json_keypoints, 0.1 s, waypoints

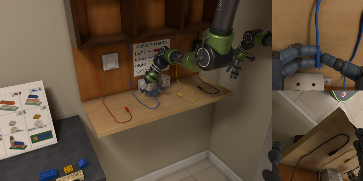R 430 -187 81, 4 35 -94, -83 53 16, 126, tips 0 -75 146, 12 74 147, -12 74 147. L 494 297 20, 11 1 -99, 1 100 1, 5, tips 0 13 127, 12 -9 130, -12 -10 130. Base. Camera -464 768 590, 83 -33 -45, -39 -92 -4
{"right": {"points": [424.8, -229.0, 192.8, 491.2, -225.5, 69.0, 369.3, -148.3, 92.1], "thumb": [0.0, -74.9, 145.6], "index": [11.5, 73.6, 146.7], "middle": [-11.5, 73.6, 146.7]}, "left": {"points": [480.7, 296.4, 139.1, 494.0, 309.7, 20.0, 493.8, 284.6, 19.8], "thumb": [0.0, 12.9, 126.8], "index": [11.5, -9.1, 129.6], "middle": [-11.5, -9.6, 130.0]}, "base": [0.0, 0.0, 0.000]}

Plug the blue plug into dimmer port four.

{"right": {"points": [424.9, -228.9, 192.8, 491.2, -226.1, 68.9, 369.5, -148.6, 91.8]}, "left": {"points": [526.3, 202.6, 144.2, 531.9, 212.7, 24.4, 531.2, 192.7, 24.3], "thumb": [0.0, 4.8, 122.6], "index": [11.5, -2.4, 125.9], "middle": [-11.5, -2.2, 126.2]}, "base": [0.0, -0.4, 0.000]}
